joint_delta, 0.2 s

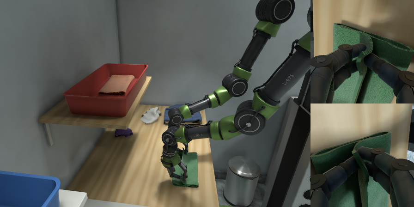R joints -15 14 54 -3 -61 -162, 438 -114 40, -54 0 -84, -84 4 54, 0, tips 0 -8 145, 12 2 147, -12 3 147. L joints -19 18 49 -7 -61 -153, 444 86 40, -54 1 -84, 84 11 -54, 0, tips 0 8 145, 12 -3 147, -12 -4 147. Torso joints 803. Base. Camera 470 873 806, 12 -90 -43, -99 -14 0

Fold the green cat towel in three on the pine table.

R499506489499503503501t500531479i500474484m500474484 L499507488498503503500t500468479i500526484m500526484 B500500500
